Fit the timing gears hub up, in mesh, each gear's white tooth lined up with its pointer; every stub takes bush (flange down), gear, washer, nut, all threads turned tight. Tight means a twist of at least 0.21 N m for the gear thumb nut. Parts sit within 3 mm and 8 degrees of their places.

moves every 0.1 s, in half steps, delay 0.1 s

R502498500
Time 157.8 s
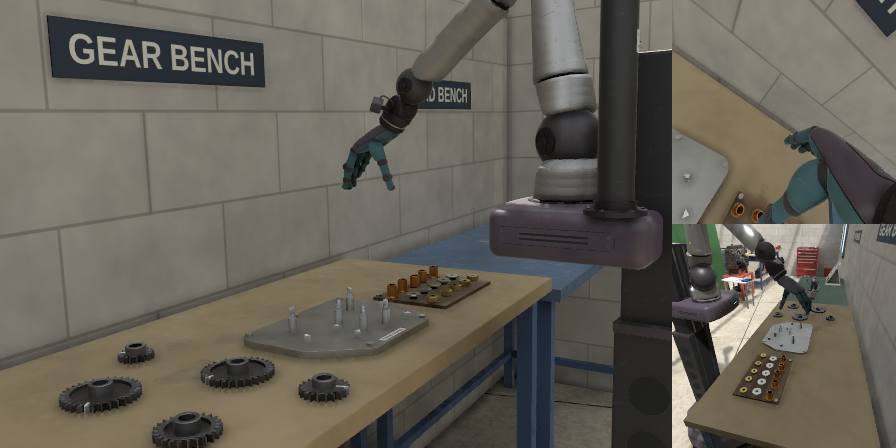C508 R516530621500600500421500562096t515488623i521606624m504606625r487607622l472604602e594422565

hold
Ri501500500r500489501l500498501
Ri502500500m501500500r500458494l502476507
Rm502500500r502437467l506446496
Rm502500500r503451448l507440468
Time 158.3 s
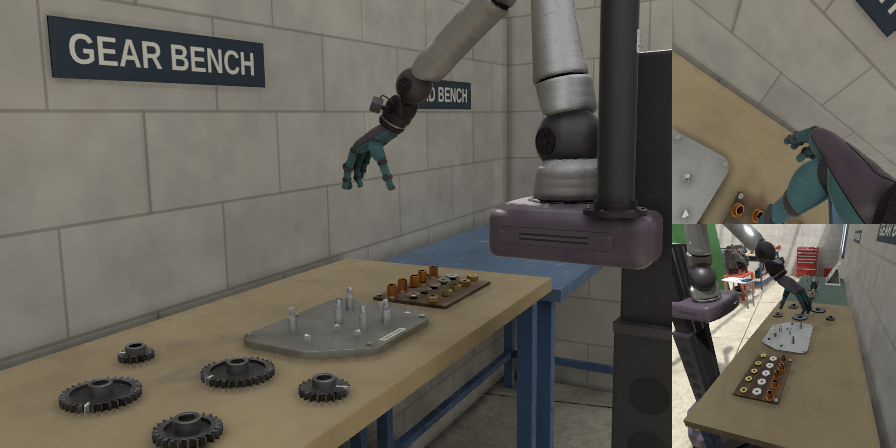C508 R516530621500600500421500562096t515488623i523605624m505606625r487575619l473587608e594422564

Ri501500500l505464455
Rl501490466
Rl500501485
Rr500500498l501500496
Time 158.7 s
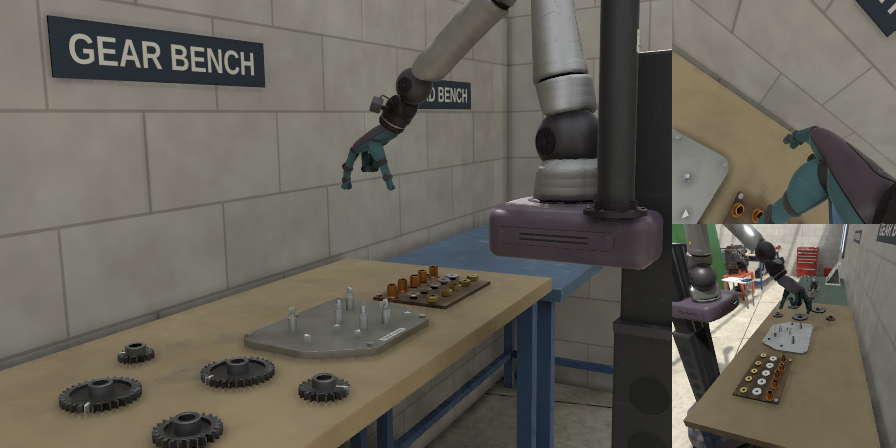C508 R516530621500600500421500562096t515488623i524605624m506606625r490539571l479538564e594422564

Rr500501496l500501497 B498503500
Rr500501496l500500499 B491511500
Rl500501499 B482522500
B473533500
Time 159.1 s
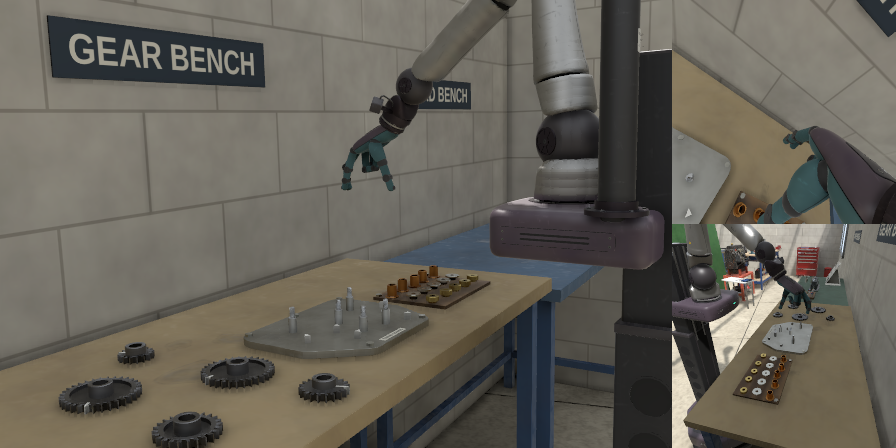C508 R516531619500600499421500562096t515488623i524605624m506606625r490540567l479539560e594422562

B467541500
B462546500
B460549499
B461548499
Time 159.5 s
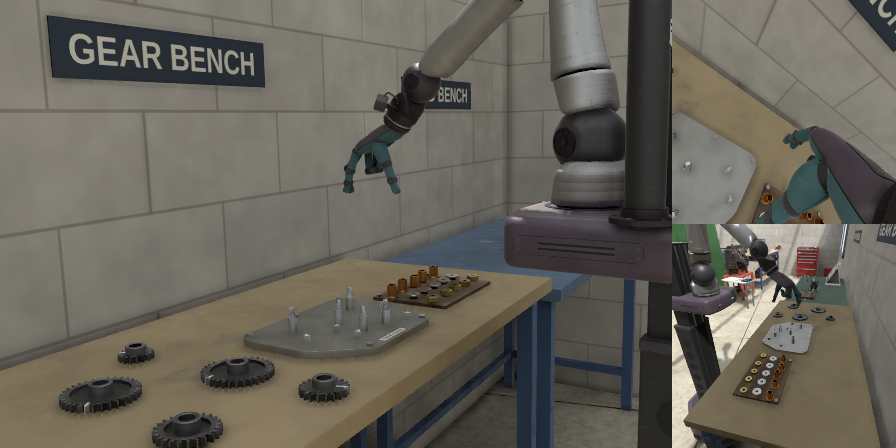C508 R517530595500600500421500562096t515488623i524605624m506606625r490540566l479539560e594422541

R502500500 B464545500
B468540500
B474533500
B481523500
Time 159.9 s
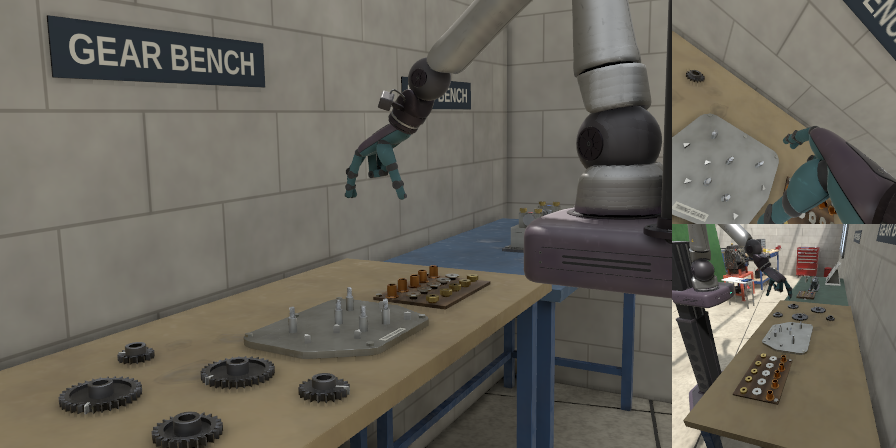C508 R517530571500600500421500562096t515488623i524605624m506606625r490540566l479539560e594422517

B490511500
hold
hold
hold
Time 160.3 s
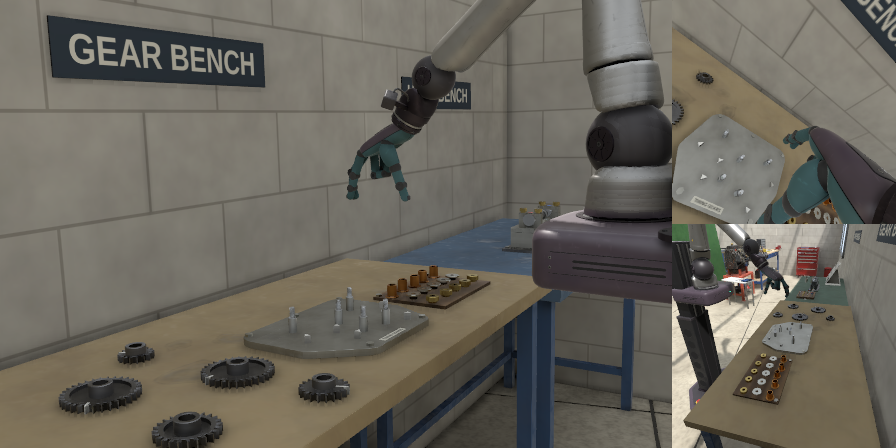C508 R518530565500600500421500562096t515488623i524605624m506606625r490540566l479539560e595422509

hold
hold
hold
hold
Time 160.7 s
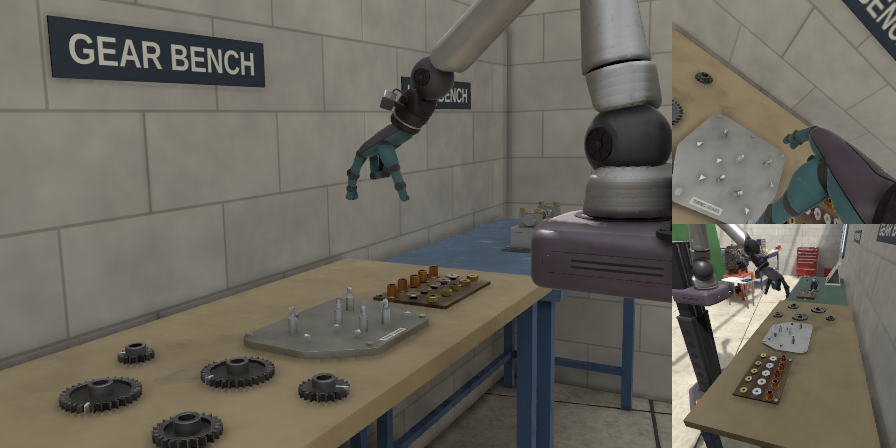C508 R517530566500600500421500562096t515488623i524605624m506606625r490540566l479539560e595422509

hold
R502502500
R502512500e500512500
R502524500e500526500
R502540500e500542500
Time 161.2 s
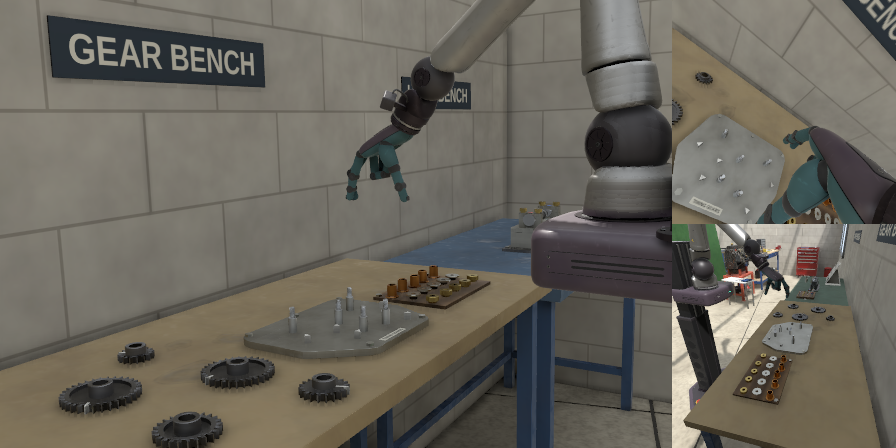C508 R517531566500600500421500562096t515488623i524605624m506606625r490540566l479539560e595423509

R502552500e498550502
R502562500e497554504
R502562498e497556504
R504558498e498556502
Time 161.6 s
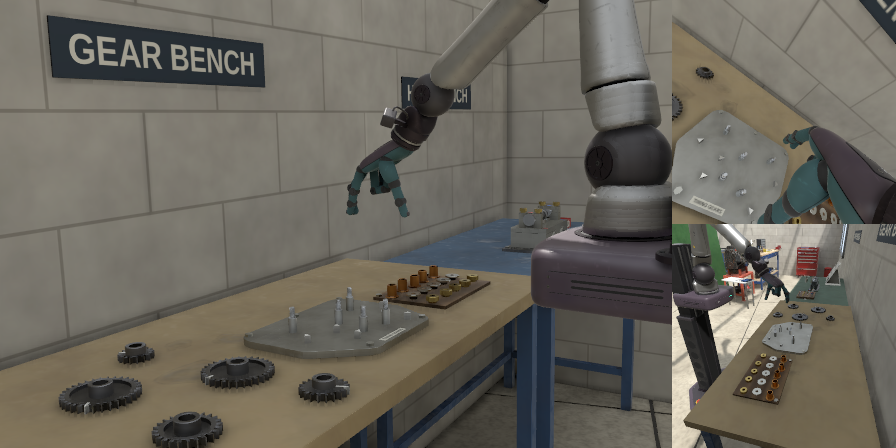C508 R517539566500600500421500562096t515488623i524605624m506606625r490540566l479539560e594430510

R504554500e500554500
R504554500e500554500
R502554500e500554500
R502554500e500554500
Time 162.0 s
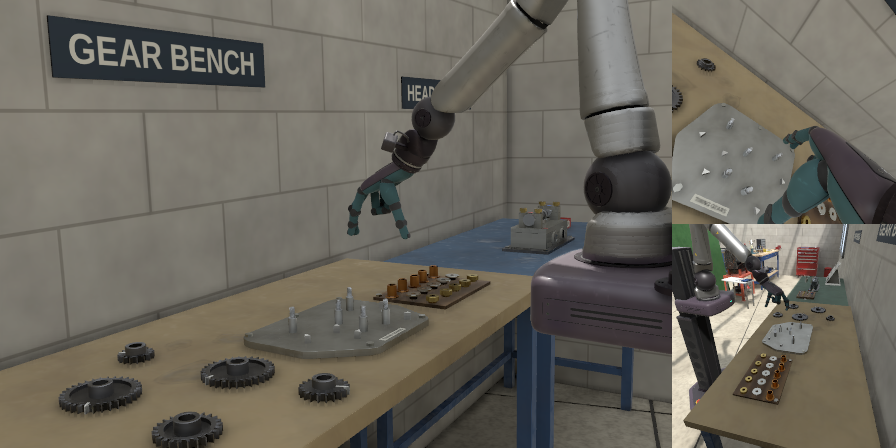C508 R518549566500600500421500562096t515488623i524605624m506606625r490540566l479539560e594440510

R502552500e500554500
R502552500e500554500
R502550500e502554498
R502550500e502554498
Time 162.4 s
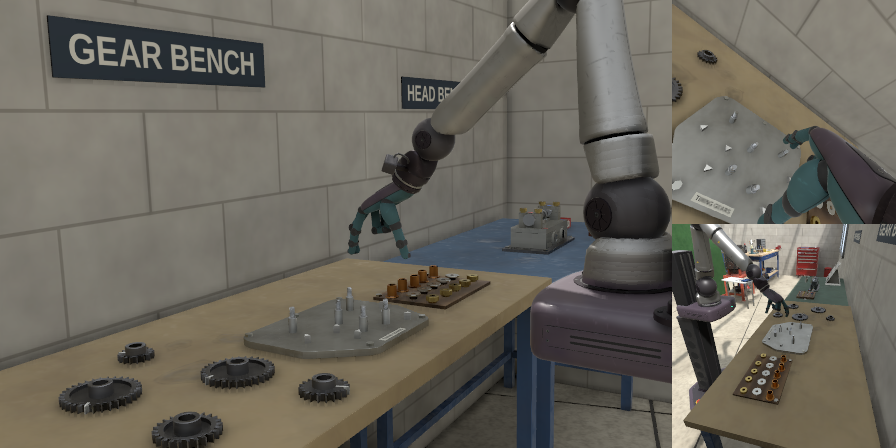C508 R518558566500600500421500562096t515488623i524605624m506606625r490540566l479539560e594449510

R502552500e500554498
R502552500e500554500
R502550500e502554498
R502544500e505554495
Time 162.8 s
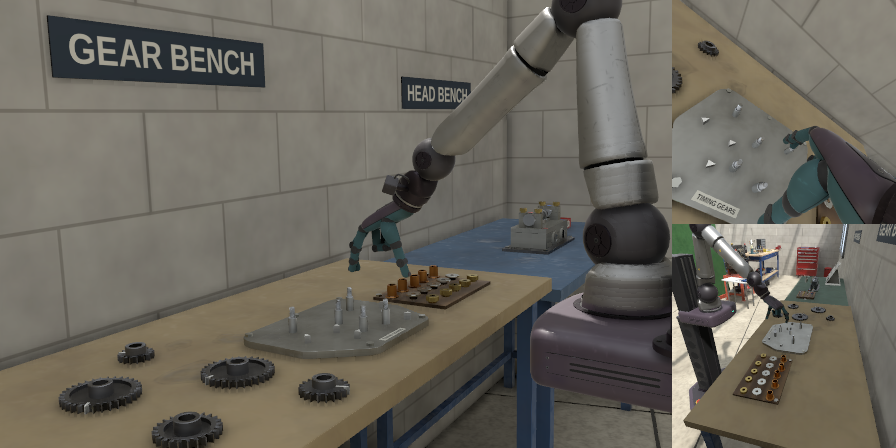C508 R517567566500600500421500562096t515488623i524605624m506606625r490540566l479539560e594458510

R502532500e507544493
hold
R502506498
hold
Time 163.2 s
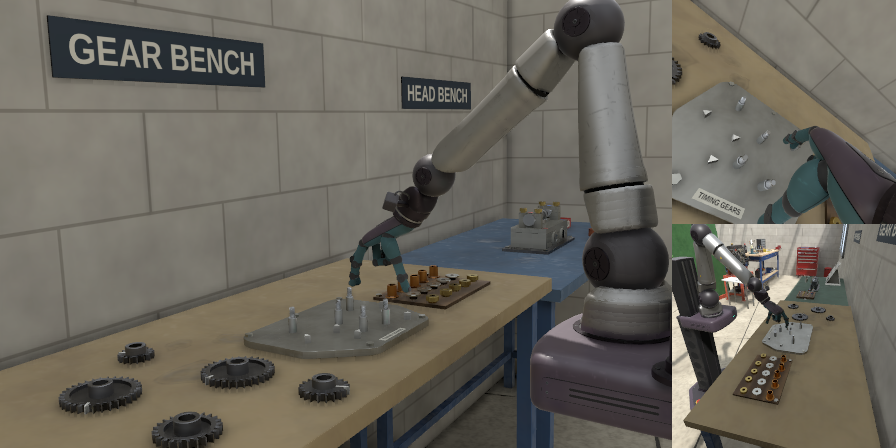C508 R518573566500600500421500562096t515488623i524605624m506606625r490540566l479539560e595465509

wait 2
R502498500
Re503508494
Re508518487
R502500500e512526482
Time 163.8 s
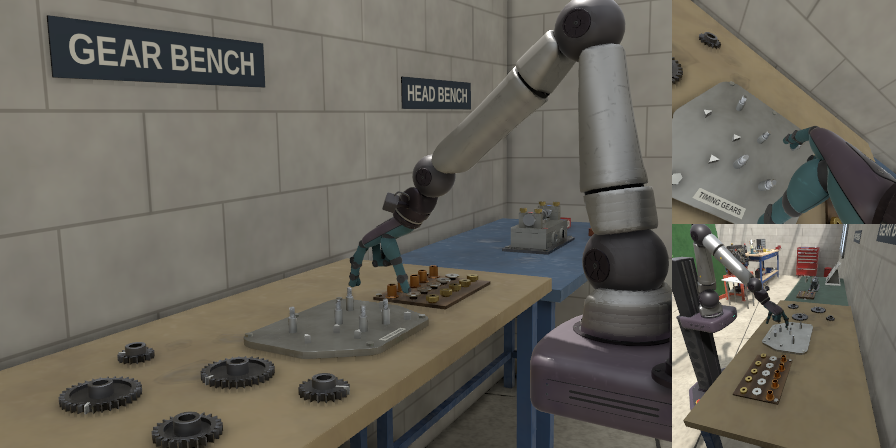C508 R517573565500600500421500562096t515488623i524605624m506606625r490540566l479539560e595466509

Re512528482
R502500500
hold
hold
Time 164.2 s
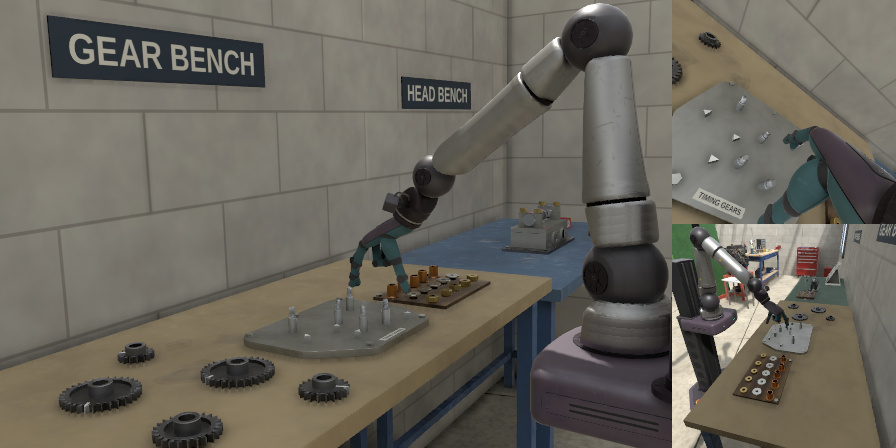C508 R517574565500600500421500562096t515488623i524605624m506606625r490540566l479539560e597470506

hold
R506498517t500506501i500491501m500493500
R511498539t500512501i500485501m500488500
R519494576t500513501i500487500m500488500
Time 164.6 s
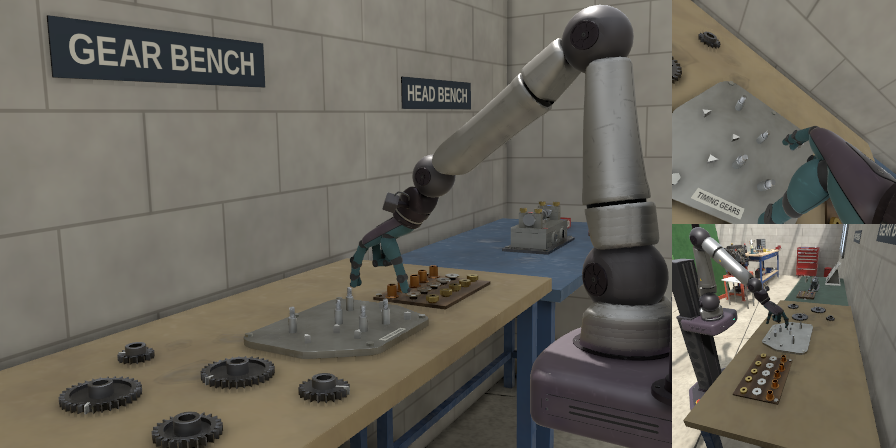C508 R518573567500600500421500562094t515492624i524599625m506602625r490540566l479539560e597470506

R525494604t500513500i500489500m500488500
R529492625t500513500i500488500m500488500
R532492635t500513500i500488500m500488500
R533490637t500512500i500494500m500488500
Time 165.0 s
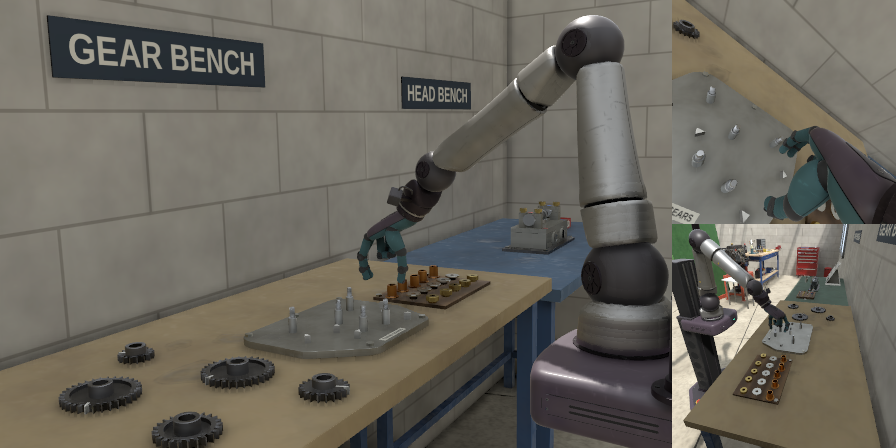C508 R521572584500600500421500562060t515509624i524582625m506585625r490540566l479539560e597472515

R533490639t500503500i500495500m500495500
R533492637500502502500t500502500m500495500
R532494631t500499500i500499500m500499500
R528504613t501512498i499495499m500493498r500500499l500500499
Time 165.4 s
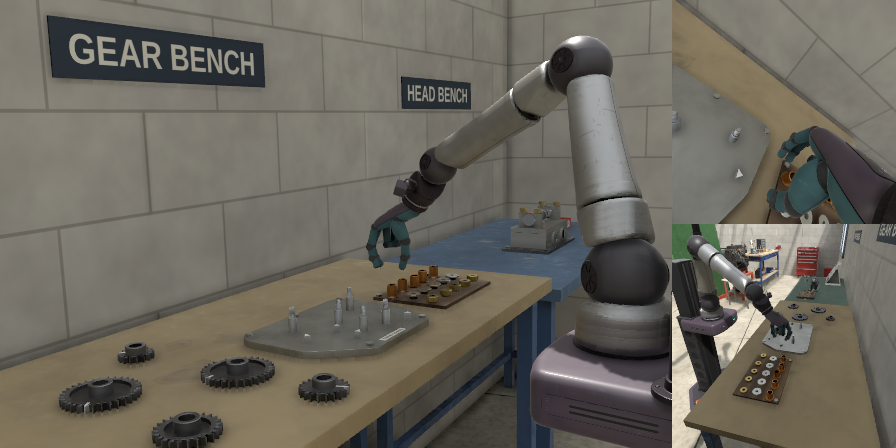C508 R526571607500600499422500562045t515516624i524575625m506576625r490540566l479539560e599478530

R523512592t500503500i500499500m500499500r499500500l500499500
R515522561502500500500t500512498i500494499m500494499r500500499l500500499
R510522533t499497501i501502501m500502501r500500501l500500501
R506516513
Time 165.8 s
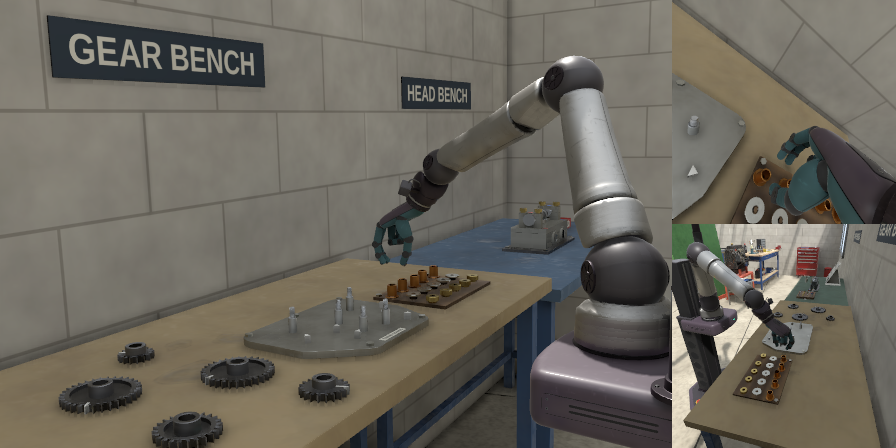C508 R530573622500600499422500562031t515525623i523571625m506572625r490540566l479539559e601485541

Rt500494501
Ri500501500
Rl500500499
R500500496r500500499
hold
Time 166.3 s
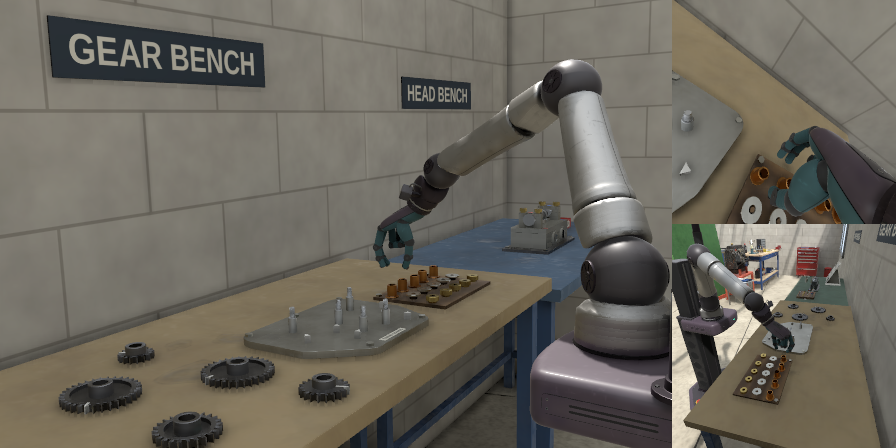C508 R530575623500600500422500562040t515519624i524575626m506575625r490540567l478539560e601486543

hold
hold
R502498498
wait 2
R498514496t500505499i500496499m500498499
R493532495t501519496i499489498m500491498r500501498l501500499
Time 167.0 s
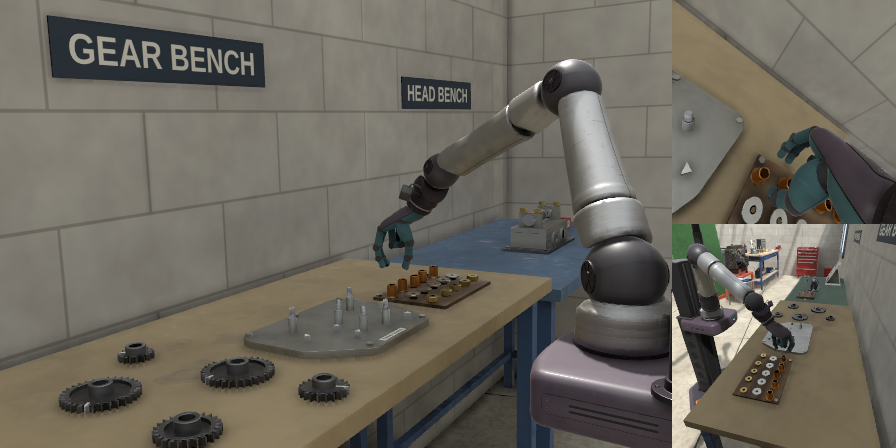C508 R530575623500600500422500562040t515519624i524575626m506575625r490540566l478539559e600486543

R491556495t500508499i499495499m500496499r500501500l501500500
R492564497t502520495i499490498m500490498r500500498l500500498
R496558497t499491502i500504501m500502501r500500501l500500501
R498544496i501505501
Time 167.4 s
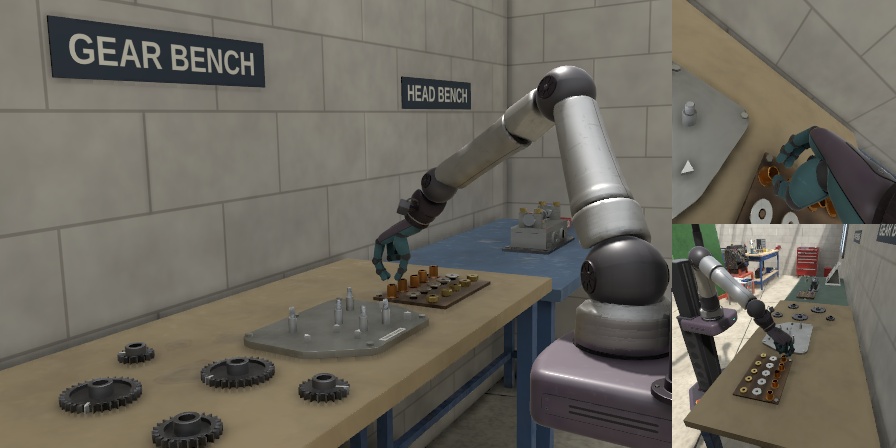C508 R529584622500600500422500562012t516537621i523564624m506566623r490540564l479539558e599488546

hold
R502510498t500494501
Rt500498500
hold
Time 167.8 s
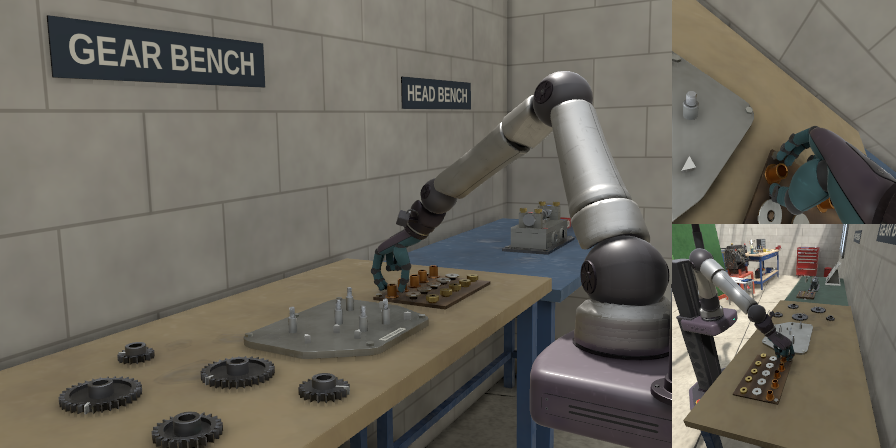C508 R529588622500600500422500562033t515523624i524571625m506571625r490541566l479539560e599490548

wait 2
Rt500505500i500496500m500496500
hold
Ri500496500m500496500
Rt500504500i500496500m500496500
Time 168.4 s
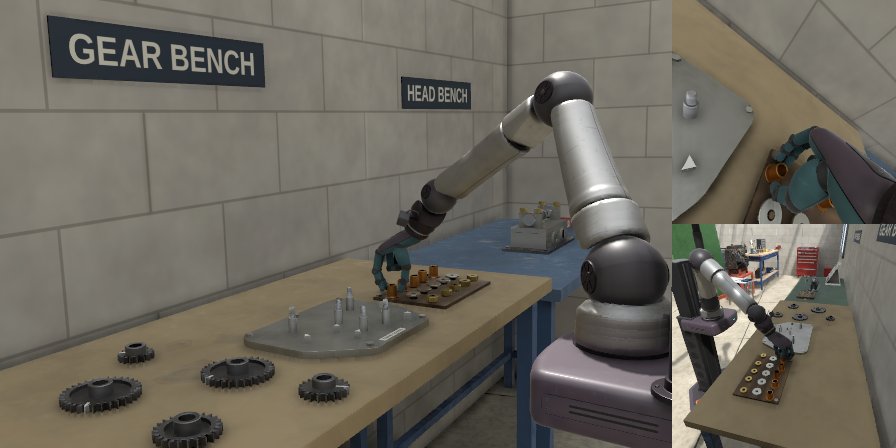C508 R529588622500600500422500562027t515526624i524568625m506568625r490541566l479539560e599490548

Ri500496500m500496500
Rt500503500i500496500m500496500
Rt500503500i500496500m500496500
Rt500504500i500498500m500496500
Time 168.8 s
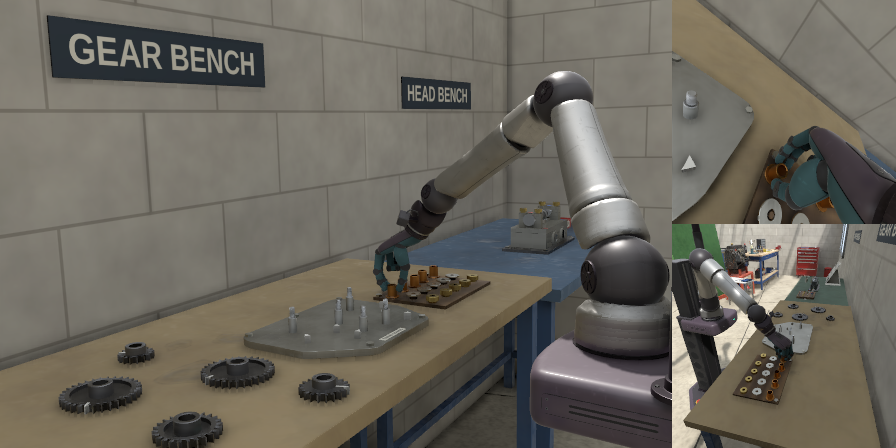C508 R529588622500600500422500562019t515530624i524563625m506563625r490541566l479539560e599490548

Rt500499500i500501500m500498500
Rt501506498i499497499m500498499l500500499
Rt501512496i499493498m500496498r500500497l500500497
Rt501510498i499495499m500497499l501500497
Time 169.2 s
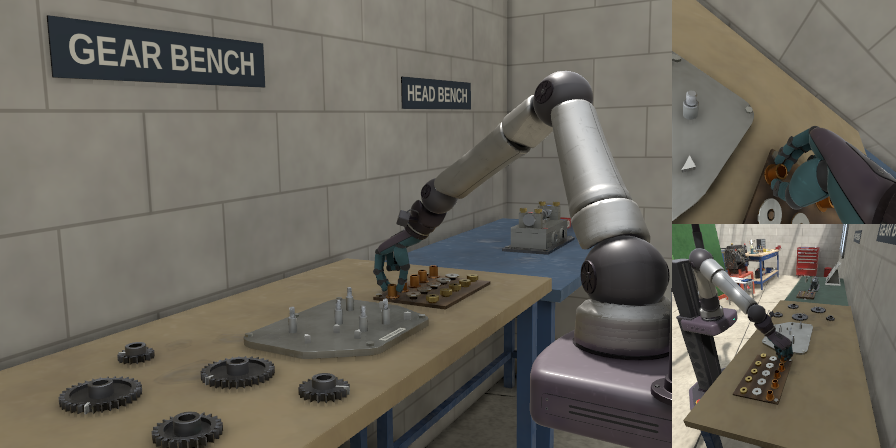C508 R529588622500600500422500562017t515530624i524563625m506561625r490541566l479539559e599490548

R500490498t501510497i499495498m500496498r500500497
R498474496t501511497i499494498r500500497l501501498
R486456482i499493498m500495498l501501498
R467442458r500500497l500500498
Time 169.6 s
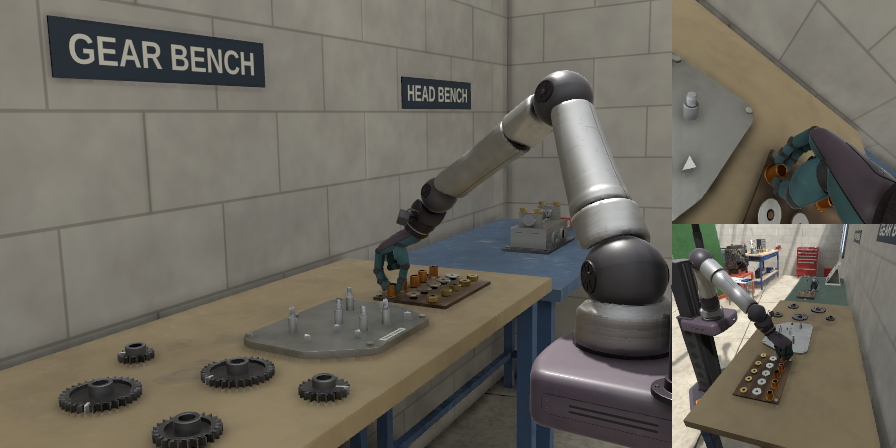C508 R529587622500600500422500562015t515532624i524562625m506560625r490540562l479539556e599490548

R445440430r500500497l500500498
R429444410
R420452401r500501497l500501498
R419456399
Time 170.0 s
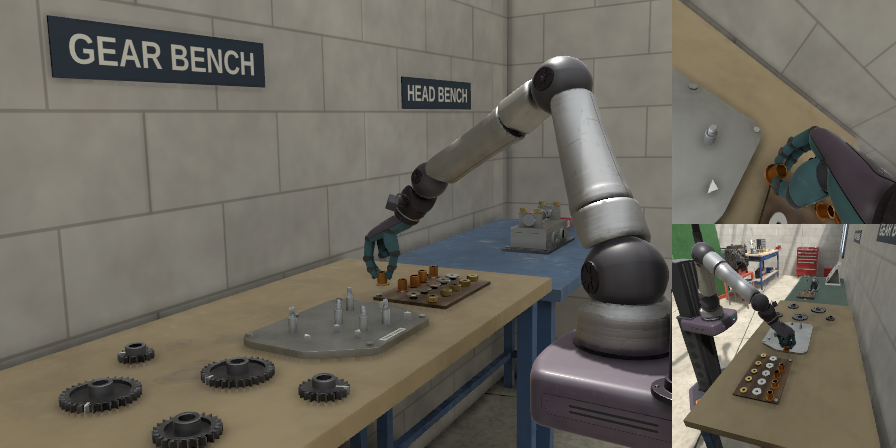C508 R521578613500600500422500562014t515532624i524562625m506560625r490540559l479540553e595484539

R424464406
R436474419r499501499l500501499
R452488437
R469500459
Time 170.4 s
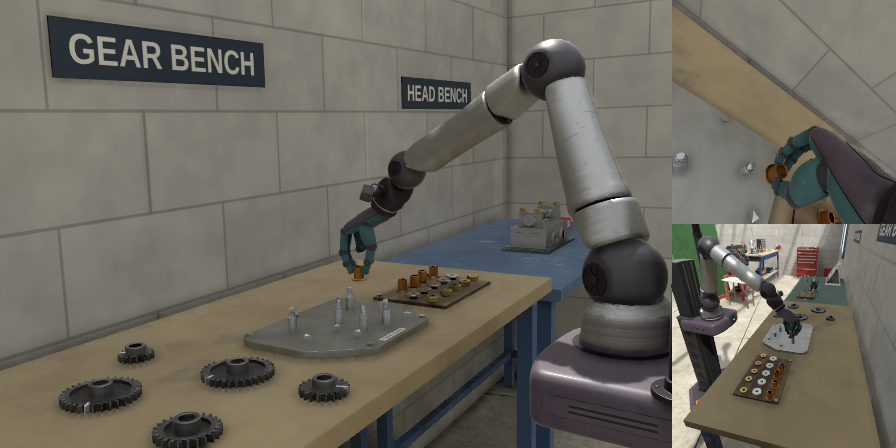C508 R508572598500600500422500562014t515532624i524562625m506560625r490541557l478541552e588478528

R483506478
hold
R500504496
hold
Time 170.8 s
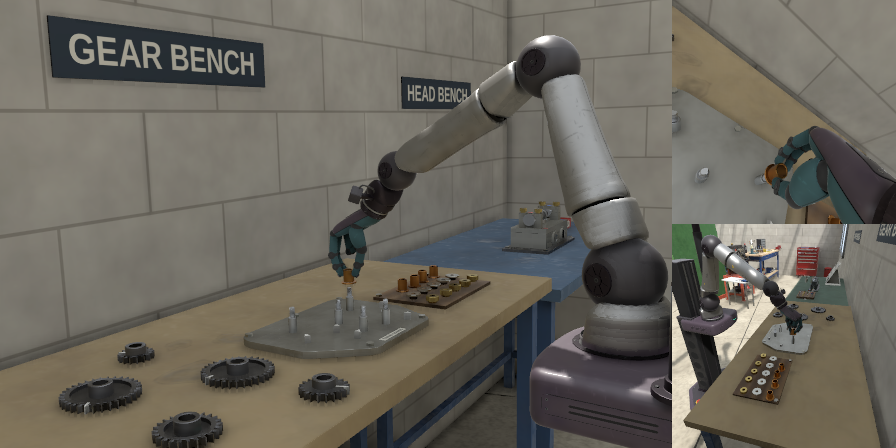C508 R504572592500600500422500562014t515532624i524562625m506560625r490542556l478542551e585478526

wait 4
R502498500
R502498502
hold
hold
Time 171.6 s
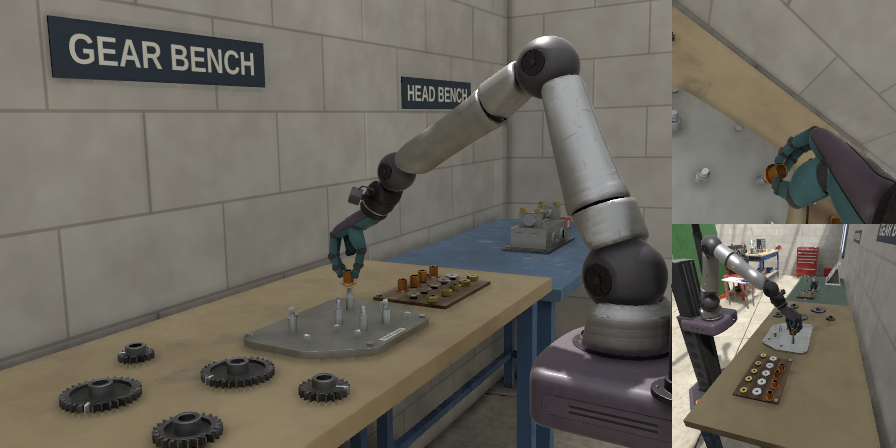C508 R504573592500600500422500562014t515532624i524562625m506560625r490542556l478542551e585478526

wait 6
R504502498500500502500
R506508497501500506500
R506524497
R506542499
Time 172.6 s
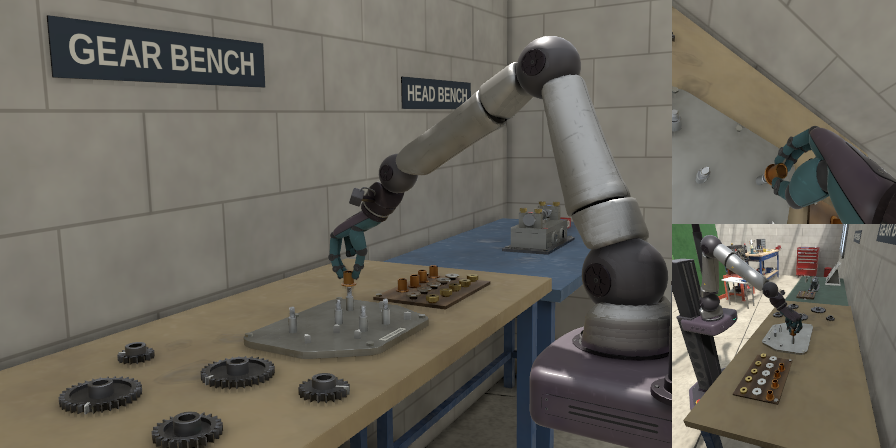C508 R504573592498600500422499562014t515532624i524562625m506560625r490542556l478542551e585478526

R504556498
R502560498
R502552500
R502540500
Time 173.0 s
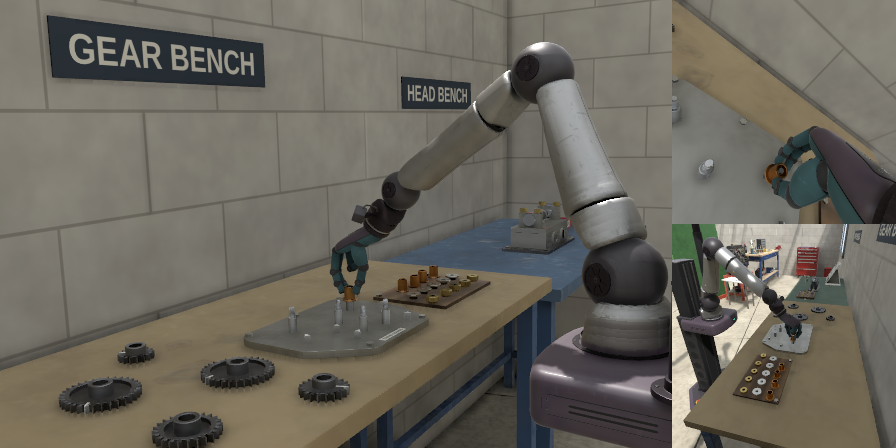C508 R504582592497600500422498562014t515532624i524562625m506560625r490542556l478542551e584480530

R502524500
hold
hold
hold
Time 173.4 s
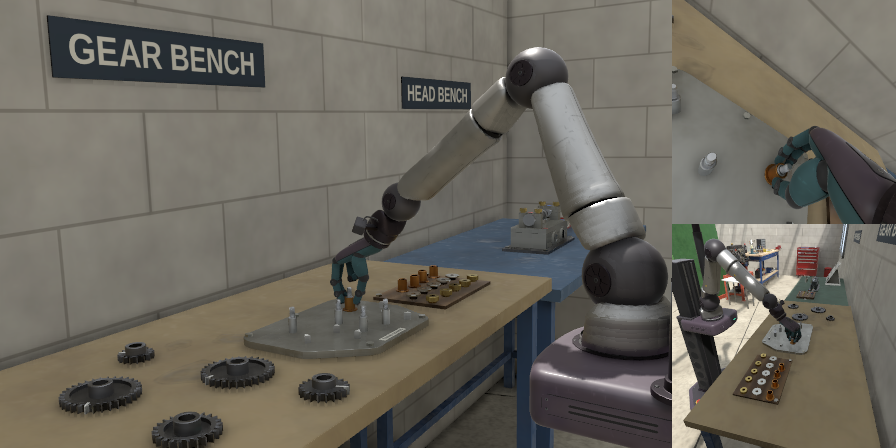C508 R504587592497600500422498562014t515532624i524562625m506560625r490542556l478542551e582482532

hold
R502496498t501505499i499496499m500497499
R502492498t500501500i500499500m500499500
R502476498t500498500i500502500m500502500
R502458500t500496500i500504500m500504500
R506442503t500489500i500511500m500512500r500499502l500499501
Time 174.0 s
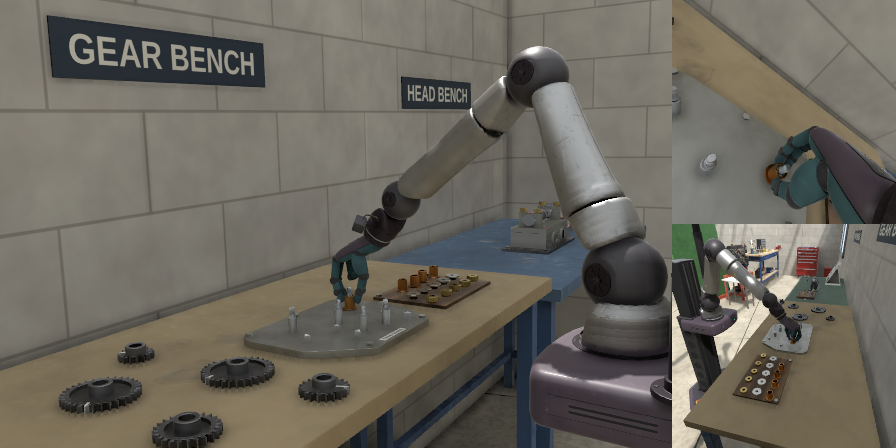C508 R504585592497600500422498562018t515530624i524564626m506562625r490542556l478542551e583481532

R512436513t500489500i500511500m500513500l500498504
R531448539500502500500t500493500m500509500r500499506l500499503
R550464566500504498500i499502500m500503500r500499504l501499505
R570484592500506498500
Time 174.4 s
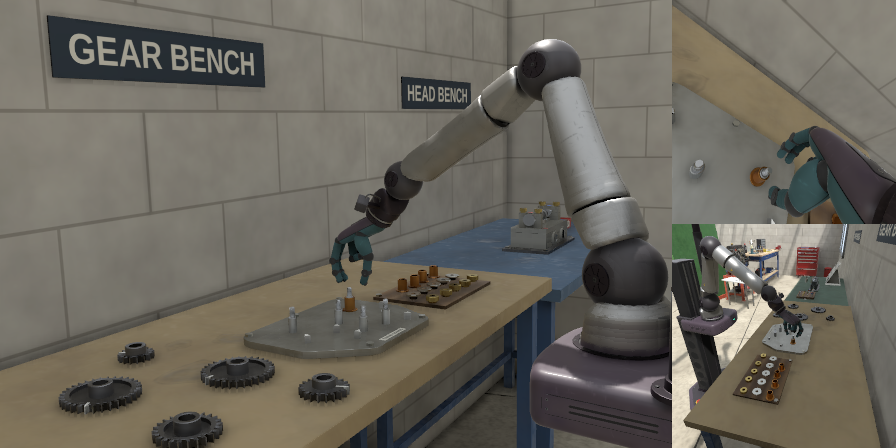C508 R507575596497600501422498563041t515519624i524575626m506575625r490540561l478540555e586479529

R581498607500506498500r500500502l501499504
R586504612500506498500r500500502l500500502
R588508612500506498500r500500502l500500502e544538561
R584510611500506498500r500500502
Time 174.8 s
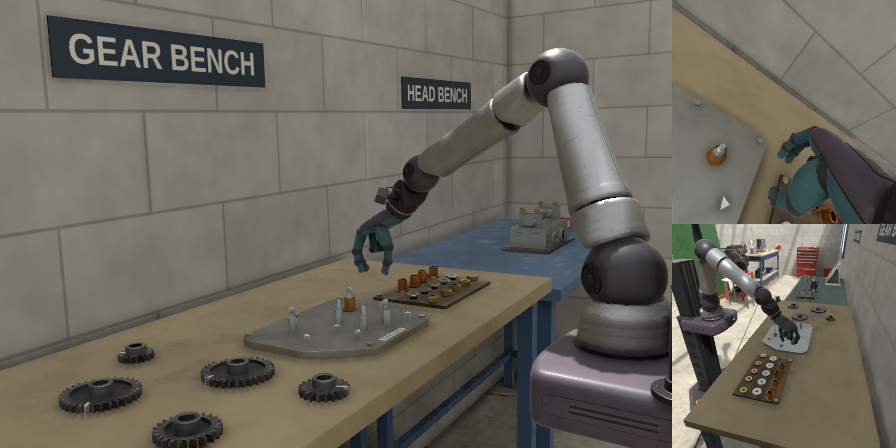C508 R520575613499600500424499565041t515519624i524575626m506575625r490540564l478539559e592482536

R581512605500506498500r500500502
R572518592
R557526574
R538528548
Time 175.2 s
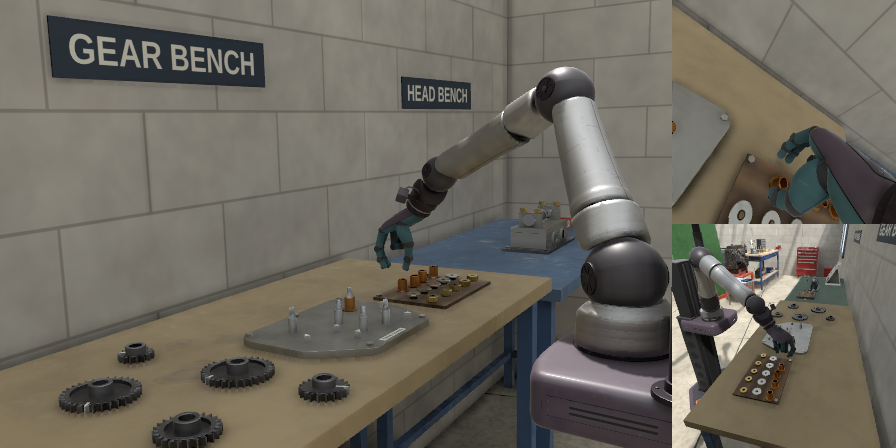C508 R532578630500600500426500568041t515519624i524575626m506575625r490540566l478539560e599489546

R521526526
R509516509
hold
hold
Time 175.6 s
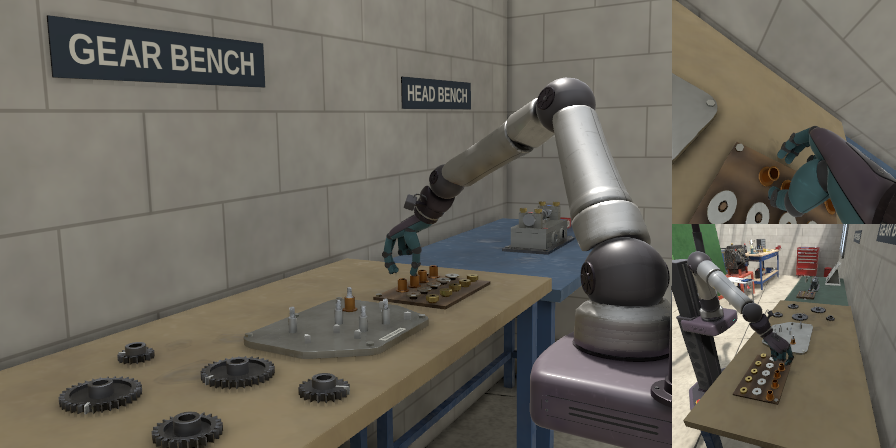C508 R536582635500600500426500568041t515519624i524575626m506575625r490540566l478539560e601493551

hold
hold
hold
R500498496
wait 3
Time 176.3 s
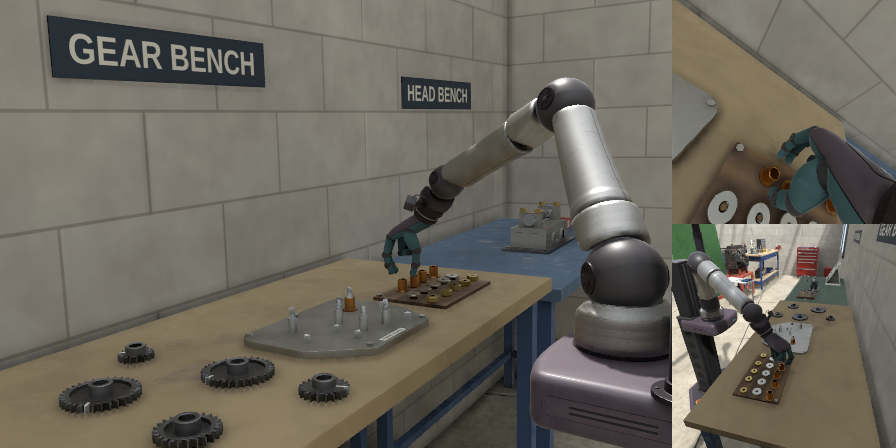C508 R536582635500600500426500568041t515519624i524575626m506575625r490540566l478539560e601493551

R500512498t500505500i500494500m500495500
R500526498
R500532498i500494500m500495500
R500528498t500504500i500494500m500495500
R502518498i500494500m500495500
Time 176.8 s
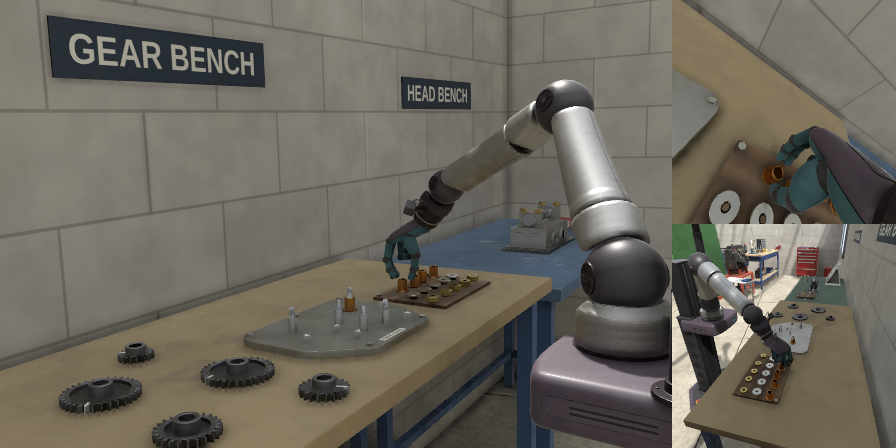C508 R536585635500600500426500568031t515523624i524569626m506570625r490540566l478539560e601494552

Rt500504500i500494500m500495500
Rt500504500i500494500m500495500
Rt500504500i500494500m500495500
Rt500504500i500493500m500494500
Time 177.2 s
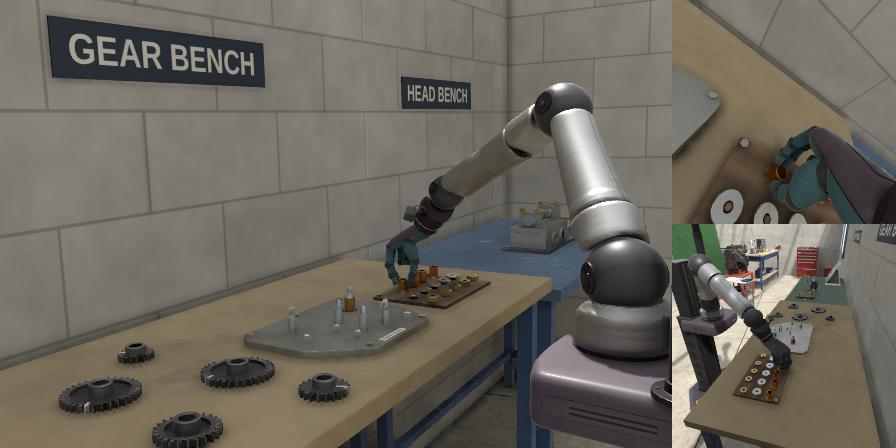C508 R536588635500600500426500568020t515528624i524561626m506564626r490540566l478539560e601495553

Rt500499500i500498499m500494500
Rt501505499i499497499m500498499
Rt502513497i499495498m500497498r500501498l501500498
Rt501515496i499494498m500497497r500500497
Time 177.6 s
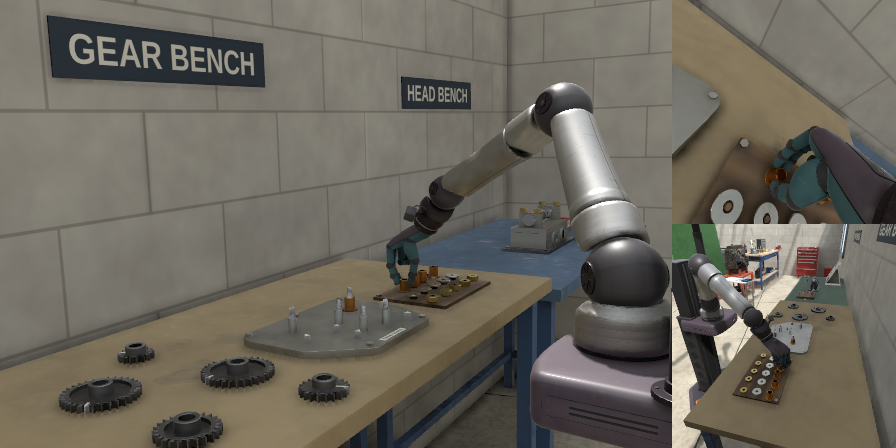C508 R536588635500600500426500568016t515527625i524558626m506559626r490540566l478539560e601495553

R500496498m499495497r500500497l501500497
R500482496t501514496i498492497m499493497r500500497
R499468490r500500497l501500497
R494454465r500500497
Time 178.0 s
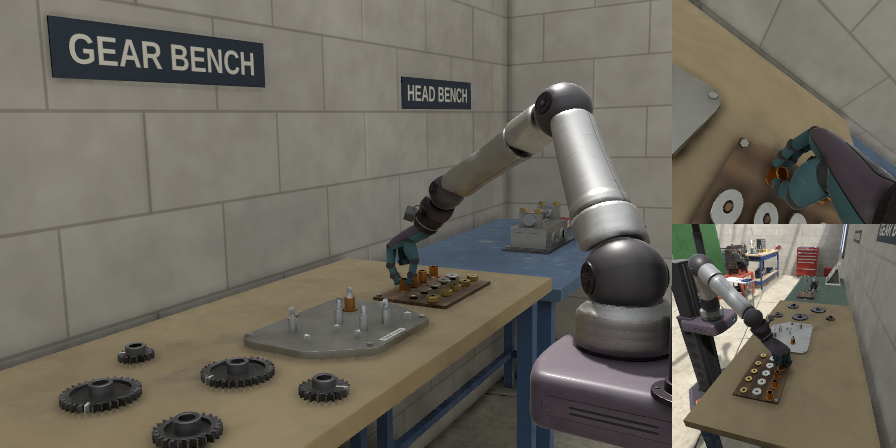C508 R536587635500600500426500568014t515530624i524557626m506561625r490540562l479539557e601495552

R486450433t502514496r500500497l500500498
R478454402r500501497l500500498
R474462382t502515496i499492497m500492497l500501498
R474472372r500501498l500501498
